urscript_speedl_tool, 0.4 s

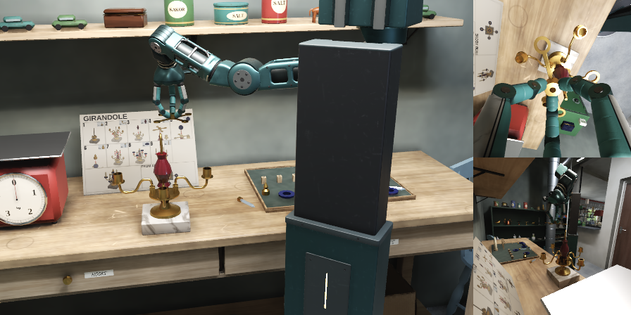R -204 408 1550, 2 100 0, 1 0 -100, 17, tips 0 -17 152, 16 9 151, -13 7 151. Base. Camera 761, 0 34 94, 100 1 0

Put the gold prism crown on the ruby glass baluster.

speedl(in_tool([-0.074, 0.117, 0.047, 0.03, -0.03, -0.34]), a=5)
rq_move(252)
set_thumb([0.000, 0.000, 0.000])
set_index([0.000, 0.000, 0.000])
set_middle([0.000, 0.002, 0.000])
set_base([0.000, 0.000, 0.000])
